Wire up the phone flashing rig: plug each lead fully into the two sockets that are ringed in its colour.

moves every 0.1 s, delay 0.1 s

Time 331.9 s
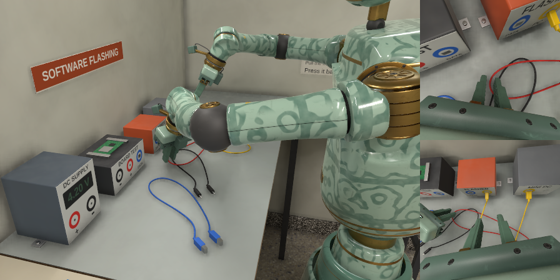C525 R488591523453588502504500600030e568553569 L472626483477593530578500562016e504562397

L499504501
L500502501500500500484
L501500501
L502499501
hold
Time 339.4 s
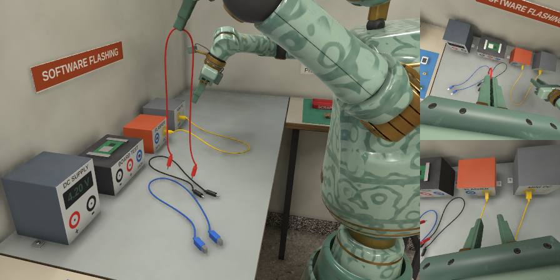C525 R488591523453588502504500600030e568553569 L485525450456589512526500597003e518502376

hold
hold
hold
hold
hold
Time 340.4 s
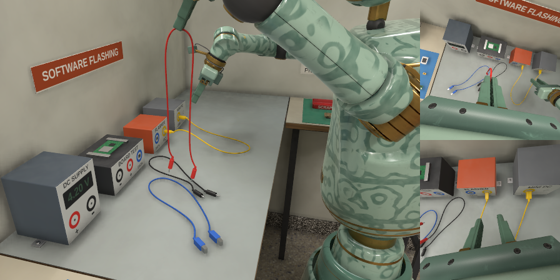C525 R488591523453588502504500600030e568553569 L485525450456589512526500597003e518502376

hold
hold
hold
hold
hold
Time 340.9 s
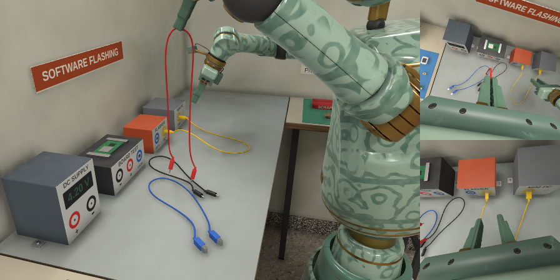C525 R488591523453588502504500600030e568553569 L485525450456589512526500597003e518502376

hold
hold
hold
hold
hold
hold
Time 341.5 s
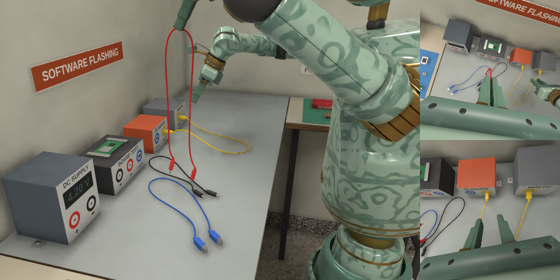C525 R488591523453588502504500600030e568553569 L485525450456589512526500597003e518502376

L506499503500499499500
L513498507
L522496512500498498500
L529495516499497497500
L535496520499497497500
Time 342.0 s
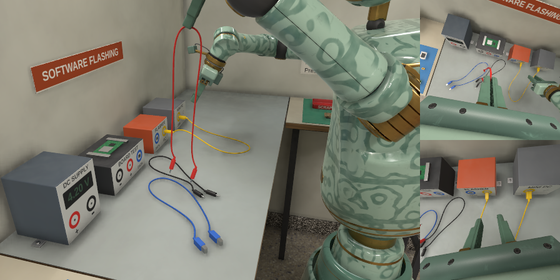C525 R488591523453588502504500600030e568553569 L491524453458590510523500597003e518500379

L539498523499497496500
L539502525499496495500
L538506526500496495500
L536512527500496495500
L534517527500496494500
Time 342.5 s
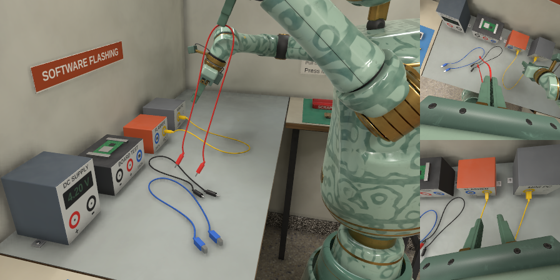C525 R488591523453588502504500600030e568553569 L511525466464593506516500599003e522495392

L531523526499495493500
L528529523499496493500
L522536515500496492500
L516541505500497492500
L508542493500498492500e477535501
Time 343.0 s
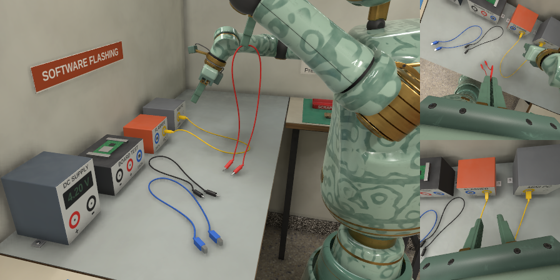C525 R488591523453588502504500600030e568553569 L526541477476597502508500600003e520502407

L502542484500499492500e475537489
L499541478499499492500
L497538475499500492500
L496536474499500492500
L496537472499500492500
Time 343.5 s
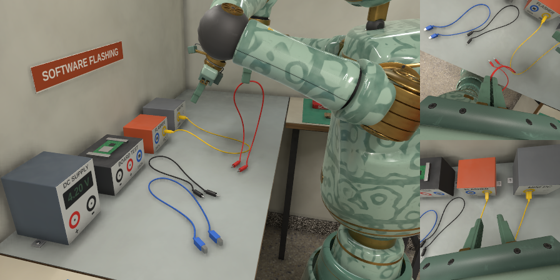C525 R488591523453588502504500600030e568553569 L526562467491600501506500600003e508520401

L496537472499499492500
L497536471499499491500
L497535471500499491500
L498534470500499492500
L498533469499499493500
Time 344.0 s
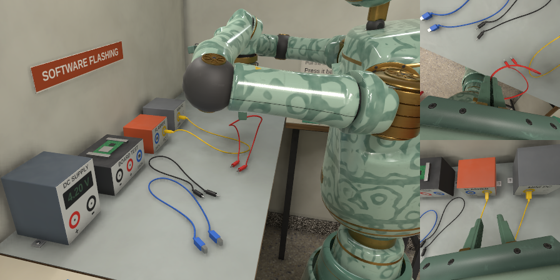C525 R488591523453588502504500600030e568553569 L524582452506600500505499600003e502538385

L498533469499500494500
L498532468499499494500
L497531466500499495500
L497530465
L498529465
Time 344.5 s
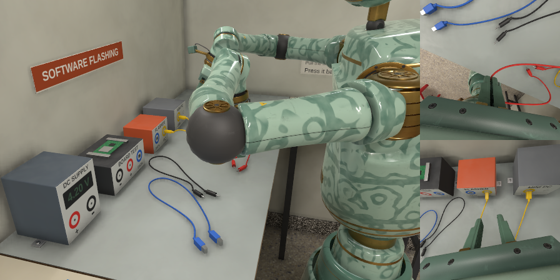C525 R488591523453588502504500600030e568553569 L523600435517599500503499600003e505551365

L498528464499499501500
L497527463499500502500
L497526462500500504500
L497525461500500505500
L497524461500500505500
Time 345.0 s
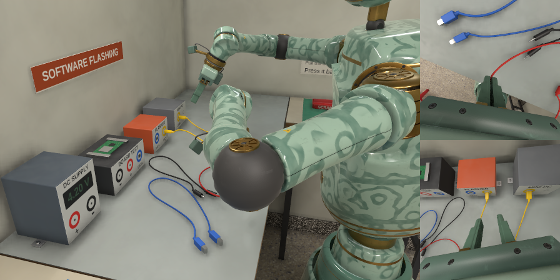C525 R488591523453588502504500600030e568553569 L521615415513599500503499600003e515557344

L497523461499500505500
L497521464499500505500
L498518469500500504500
L499514477500500503500
L499509484500500502500
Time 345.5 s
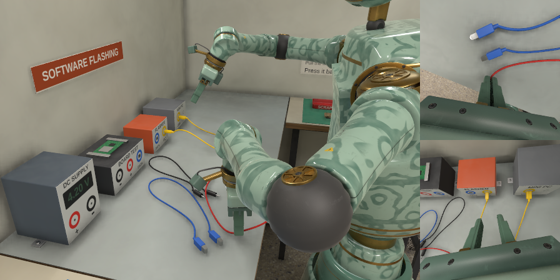C525 R488591523453588502504500600030e568553569 L519626397505600500503500600003e530558327

L500504492
L500501497500500501500
hold
hold
L501494500500501500500
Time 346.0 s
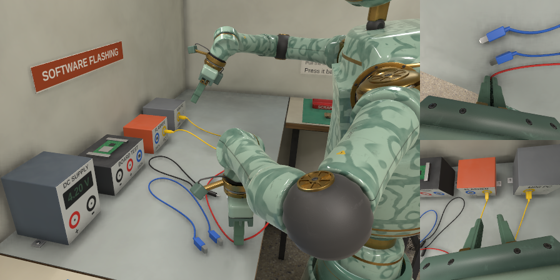C525 R488591523453588502504500600030e568553569 L519628393503600500503500600003e534558324

L502489498500502500500
L503483495500504500500
L503479491500505500500
L502480483500507500500
L501486475499508499500
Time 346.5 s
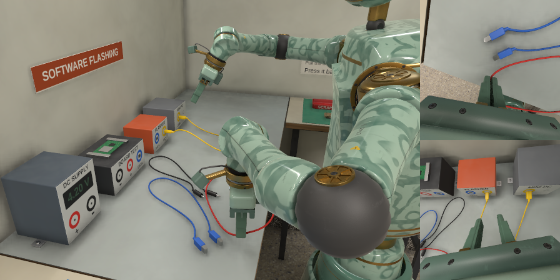C525 R488591523453588502504500600030e568553569 L520620390503600500510500600003e537555322

L501499471499508499500
L500511472500506500500
L499519479500504500500
L498521487
L498518493500502500500
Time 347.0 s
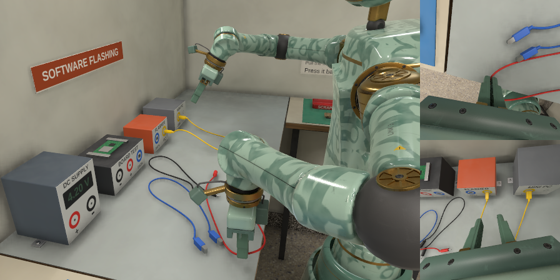C525 R488591523453588502504500600030e568553569 L520624378504600500521500598003e549551315

L499513497
L500507499
hold
hold
hold
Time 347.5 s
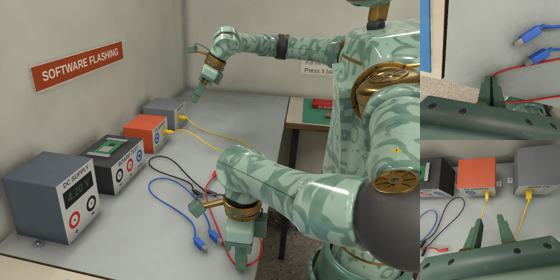C525 R488591523453588502504500600030e568553569 L519628376504600500522499598003e549552315

hold
L501501499499500500514
hold
hold
L500500501
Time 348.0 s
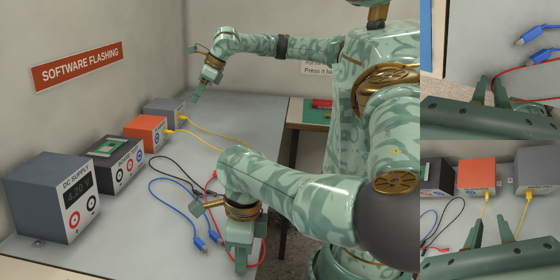C525 R488591523453588502504500600030e568553569 L519629376503600499522500598017e549552315

L500498501
L500492501
L500483501
L500473501
L500471502501501500511
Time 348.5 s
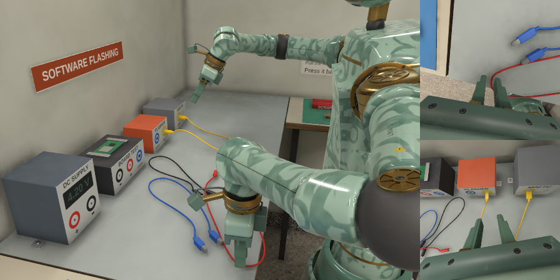C525 R488591523453588502504500600030e568553569 L519624376504600499522500597017e550552315

L499476504502505500500
L498481511504510500500
L497482521505514500500
L495483529506517500500
L494486534506518501500
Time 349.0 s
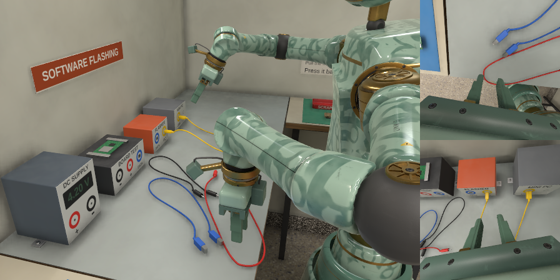C525 R488591523453588502504500600030e568553569 L518612383503600505538494592028e549550315

L494490535506518501500
L494492536507518501500e473502517
L494493536507518502500e474500518
L494494536507518503500
L494496536507518503500
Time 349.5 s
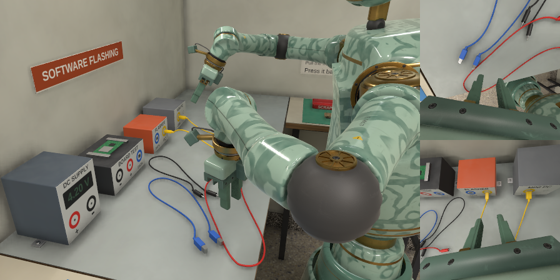C525 R488591523453588502504500600030e568553569 L514607402505599515567486573028e534551323

L494497537507518503500
L494498537507518503500
L494499536507517504500
L494499536507517505500
L494500536507517505500
